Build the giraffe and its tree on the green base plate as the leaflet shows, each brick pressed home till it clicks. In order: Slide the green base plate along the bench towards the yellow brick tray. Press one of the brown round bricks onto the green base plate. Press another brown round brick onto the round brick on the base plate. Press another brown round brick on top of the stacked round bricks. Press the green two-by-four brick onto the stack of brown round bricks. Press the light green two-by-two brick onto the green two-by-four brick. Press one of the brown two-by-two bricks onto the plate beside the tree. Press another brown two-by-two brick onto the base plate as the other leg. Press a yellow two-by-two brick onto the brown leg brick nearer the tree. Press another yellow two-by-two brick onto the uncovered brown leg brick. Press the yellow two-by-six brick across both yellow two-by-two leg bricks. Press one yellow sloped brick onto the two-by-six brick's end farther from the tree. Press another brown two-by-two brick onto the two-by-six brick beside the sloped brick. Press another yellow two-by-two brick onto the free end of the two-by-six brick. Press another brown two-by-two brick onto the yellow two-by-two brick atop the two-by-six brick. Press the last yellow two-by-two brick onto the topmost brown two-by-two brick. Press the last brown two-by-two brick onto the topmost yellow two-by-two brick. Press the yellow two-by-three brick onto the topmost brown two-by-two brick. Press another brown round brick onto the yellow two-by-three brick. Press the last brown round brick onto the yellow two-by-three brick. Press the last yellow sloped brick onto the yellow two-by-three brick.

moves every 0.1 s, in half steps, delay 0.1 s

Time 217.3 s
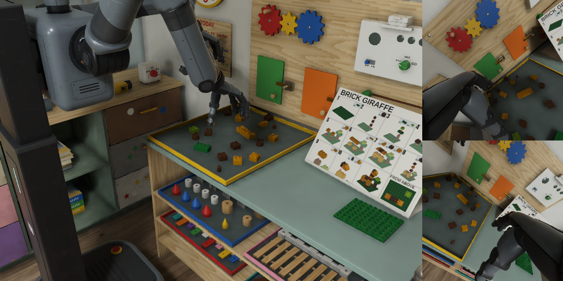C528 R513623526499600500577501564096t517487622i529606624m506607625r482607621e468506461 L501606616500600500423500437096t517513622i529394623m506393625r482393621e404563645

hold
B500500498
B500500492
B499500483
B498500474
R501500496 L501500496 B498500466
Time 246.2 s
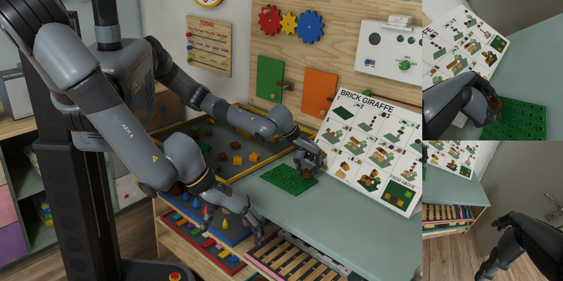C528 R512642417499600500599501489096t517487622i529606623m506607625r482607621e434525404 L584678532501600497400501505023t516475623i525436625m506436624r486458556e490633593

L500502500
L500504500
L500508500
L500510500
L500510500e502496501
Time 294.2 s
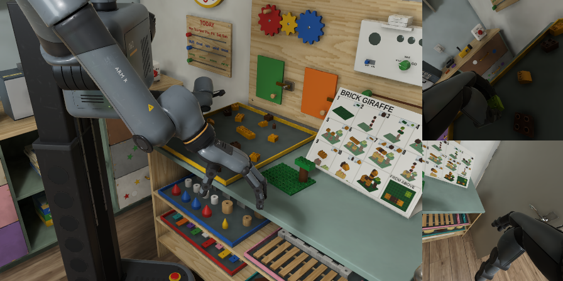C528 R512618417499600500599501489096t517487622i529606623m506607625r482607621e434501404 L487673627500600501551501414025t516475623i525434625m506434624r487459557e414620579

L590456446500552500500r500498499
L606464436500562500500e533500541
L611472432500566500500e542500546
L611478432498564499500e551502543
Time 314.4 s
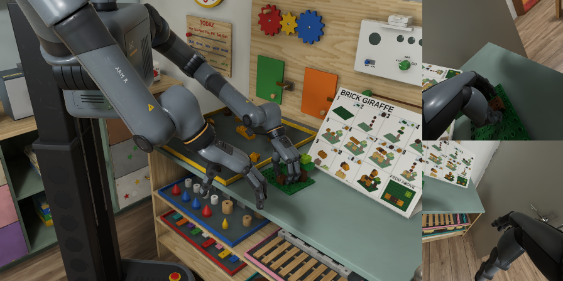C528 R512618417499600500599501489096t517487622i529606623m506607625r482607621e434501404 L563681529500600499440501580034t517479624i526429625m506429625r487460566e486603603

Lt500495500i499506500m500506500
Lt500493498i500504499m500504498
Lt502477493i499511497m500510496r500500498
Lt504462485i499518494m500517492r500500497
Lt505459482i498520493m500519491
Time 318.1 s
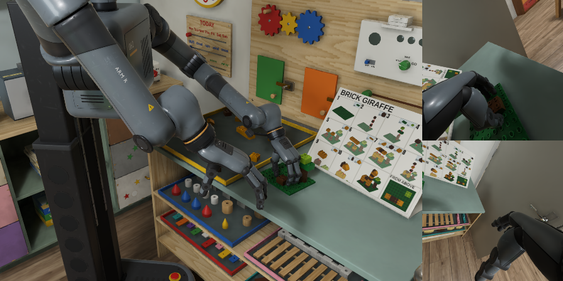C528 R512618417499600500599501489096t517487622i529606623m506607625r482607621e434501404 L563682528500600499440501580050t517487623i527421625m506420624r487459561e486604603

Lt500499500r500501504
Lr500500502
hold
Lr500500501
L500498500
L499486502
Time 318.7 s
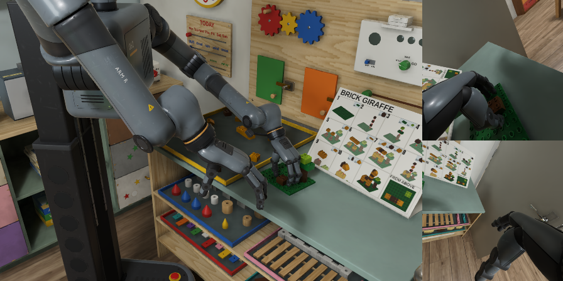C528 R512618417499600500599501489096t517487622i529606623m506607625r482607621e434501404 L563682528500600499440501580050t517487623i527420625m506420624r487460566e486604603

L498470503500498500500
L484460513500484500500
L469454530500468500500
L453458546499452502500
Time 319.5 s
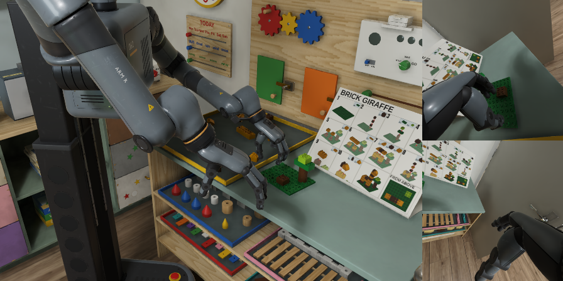C528 R512618417499600500599501489096t517487622i529606623m506607625r482607621e434501404 L549667544500600499408501539050t517487623i527420625m506420624r487460567e457606613

L429486590502434501500
L426492595502434501500
L426494600502434501500
L425496601502434501500
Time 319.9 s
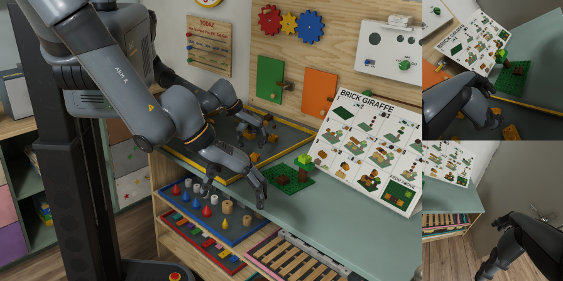C528 R512618417499600500599501489096t517487622i529606623m506607625r482607621e434501404 L534664563501600499400501492050t517487623i527420625m506420624r487460567e433605613

L425496601502434501500
L426498602502432501500e410484470
L428502603502432501500e421486468
L431504603502434501500e431490463
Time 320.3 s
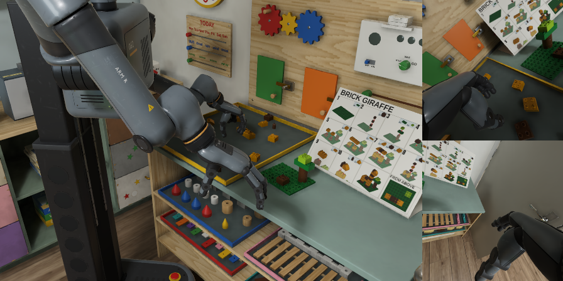C528 R512618417499600500599501489096t517487622i529606623m506607625r482607621e434501404 L518663584501600499416501446050t517487623i527420625m506420624r487460567e413602607

L434508602502434501500e443498458
L442512601500434500500e461506458
L450518596500434500500e478516460
L461526586502440501500e496524466
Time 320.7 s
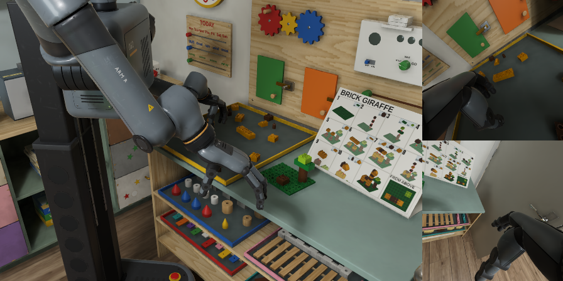C528 R512618417499600500599501489096t517487622i529606623m506607625r482607621e434501404 L505665606502600499451500413050t517487623i527420625m506420624r487460567e404602598

L470534576502448501500e509530472
L481540559502460501500e514528478
L487540542500472500500e514522485
L492534523500484500500
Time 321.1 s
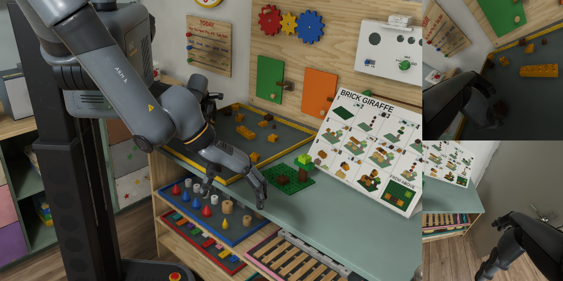C528 R512618417499600500599501489096t517487622i529606623m506607625r482607621e434501404 L500672620502600500483501401050t517487623i527420625m506420624r487460567e406608594

L495524511502492501500
L498512503
L500504500500500500500
hold
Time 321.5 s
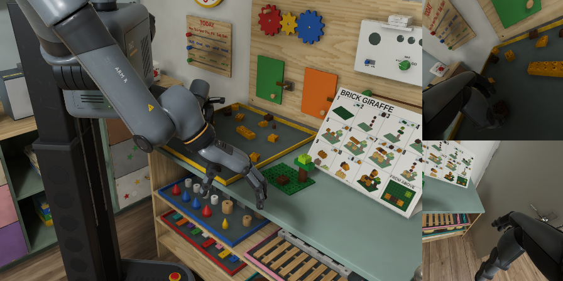C528 R512618417499600500599501489096t517487622i529606623m506607625r482607621e434501404 L499676623501600501489501401050t517487623i527420625m506420624r487460567e407609593

hold
hold
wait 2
L501510498t500495500i500505500m500505500
L499520497
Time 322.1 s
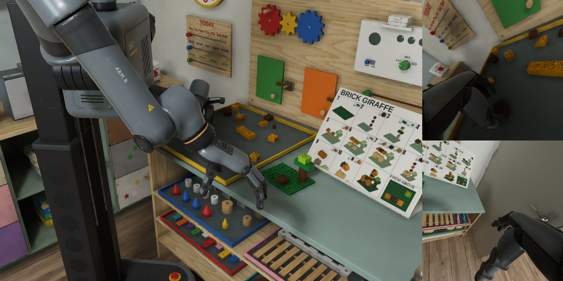C528 R512618417499600500599501489096t517487622i529606623m506607625r482607621e434501404 L499677622501600501489501401049t517486623i526421625m506421624r487460567e407609593

L499524497t500495500m500505500
L500522500t500496500i500505500m500505500
L500516500t500496500i500505500m500505500
L500510500i500505500m500505500
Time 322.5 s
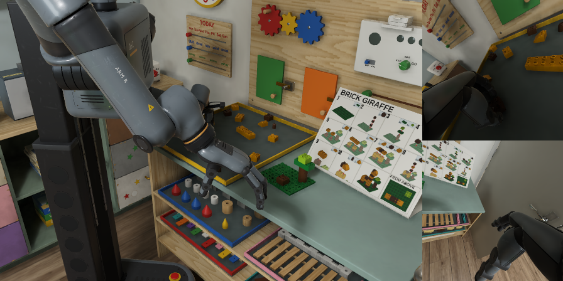C528 R512618417499600500599501489096t517487622i529606623m506607625r482607621e434501404 L499681622501600501489501401036t517480623i526428625m506428624r487460567e408610592

Lt500496500i500505500m500505500
Lt500496500i500505500m500505500
Lt500496500i500505500m500505500
L500500500t499500500i500501500m500501500
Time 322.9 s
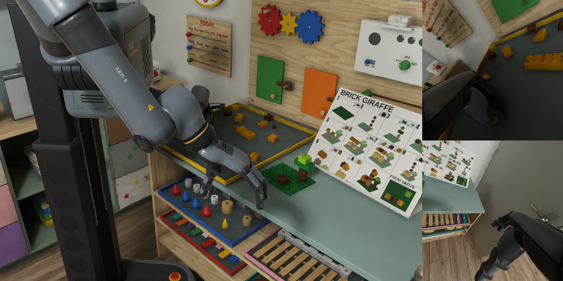C528 R512618417499600500599501489096t517487622i529606623m506607625r482607621e434501404 L499682622501600501489501401029t517478624i525432625m506432625r487460567e408611592

Lt501485496i499507498m500506497r500500499
Lt503469489i499514495m500513494r500500497
Lt505458483i498520493m500519492
Lt505461483r500500497
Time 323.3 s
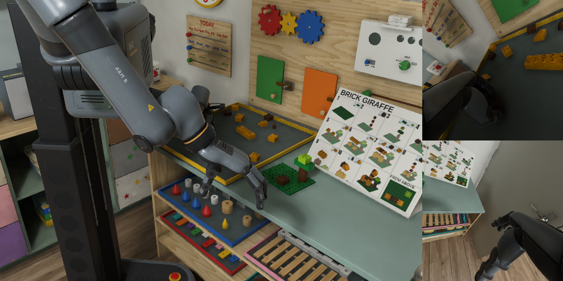C528 R512618417499600500599501489096t517487622i529606623m506607625r482607621e434501404 L499682622501600501489501401026t517475623i525433624m506433624r487460564e408611592

Lt505461483i498521492m500520491r500500497
Lr500500497
Lr500500497
hold
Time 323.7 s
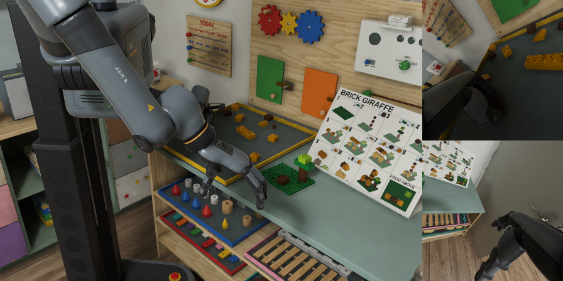C528 R512618417499600500599501489096t517487622i529606623m506607625r482607621e434501404 L499682622501600501489501401025t516475623i525433624m506433624r487460561e408611592

L500498500r500500497
L500484500
L501466498
L508450488502502501500t506461483r500499499e496492509
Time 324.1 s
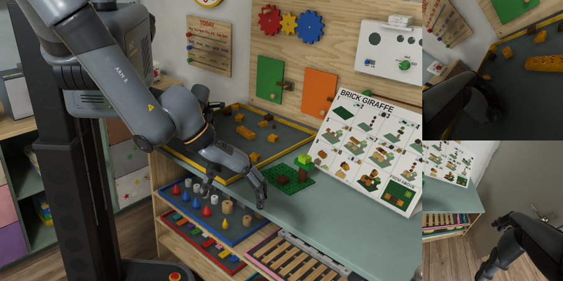C528 R512618417499600500599501489096t517487622i529606623m506607625r482607621e434501404 L499679622502600501489501401025t516475623i525433624m506433624r487460558e407610592

L516444475502506501500e501494513
L537452447500514500500e515504510
L555466419500522500500r500499499e533518507
L569480402500530500500e548526507
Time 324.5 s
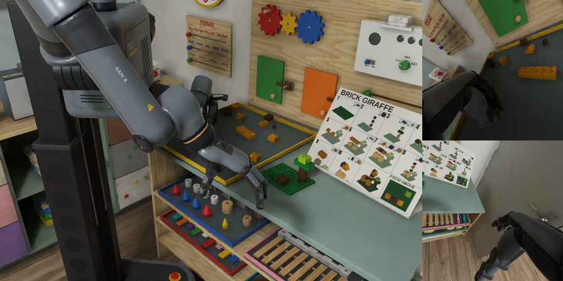C528 R512618417499600500599501489096t517487622i529606623m506607625r482607621e434501404 L506668611502600501479501402025t516475623i525433624m506433624r487459557e410611594

L576490394500536500500e558530507
L580496392500544500500r500499499e564526508
L580502392500548500500e568524509
L579504394500552500500e571520508
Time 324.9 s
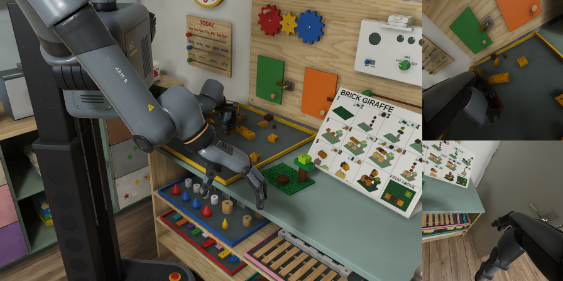C528 R512618417499600500599501489096t517487622i529606623m506607625r482607621e434501404 L523667588502600502450502413025t516475623i525433624m506433624r486458556e424617596

L579506394500552500500e574520503
L577506393500546500500e581522493
L578508391498540499500
L573510392498528499500
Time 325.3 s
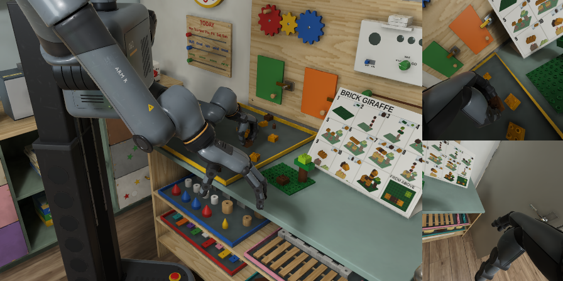C528 R512618417499600500599501489096t517487622i529606623m506607625r482607621e434501404 L540669565502600502424503435025t516475623i525433624m506433624r486458556e441622594

L568510396498514499500
L557512408498506499500
L545518424
L530528450e541506467
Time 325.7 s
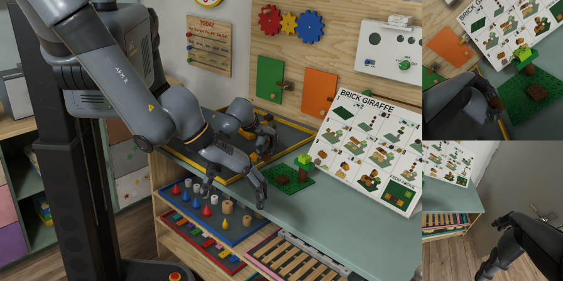C528 R512618416499600500599501489096t517487622i529606623m506607625r482607621e434501404 L552672545502600502420503441025t516475623i525433624m506433624r486458556e457627582

R499500502 L517534473e524502482
L507532490e510502492
L499524497
hold
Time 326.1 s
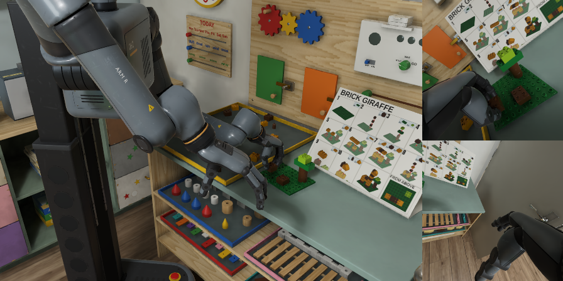C528 R512618417499600500599501489096t517487622i529606623m506607625r482607621e434501404 L554678542502600501420503441025t516475623i525433624m506433624r486458556e460627580

L500504500
hold
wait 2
L497500501
L496504499
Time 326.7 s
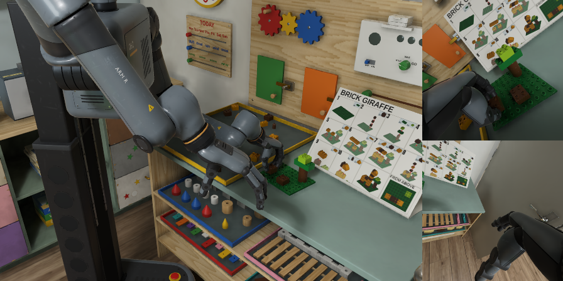C528 R512618417499600500599501489096t517487622i529606623m506607625r482607621e434501404 L554679542502600501420503441025t516475623i525433624m506433624r486458556e460627580

L496506499
L498510499
L500512500
L500512500
